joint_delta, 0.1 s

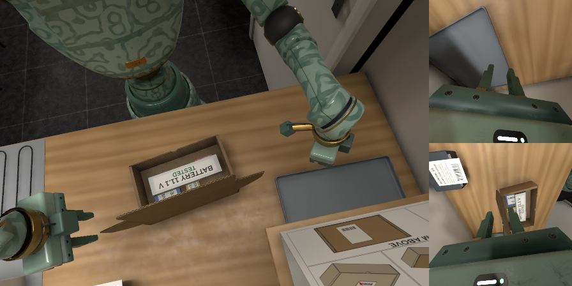R joints 79 23 -49 72 125 -140 5, 574 -167 1069, -1 18 -98, -100 2 2, 33. L joints 53 28 -24 75 75 -134 105, 588 368 951, 16 19 -97, -72 70 2, 30. Torso joints 356. Base. Camera 681 84 1578, -33 6 -94, 35 94 -6

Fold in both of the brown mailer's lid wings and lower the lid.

L490508497537529491434500
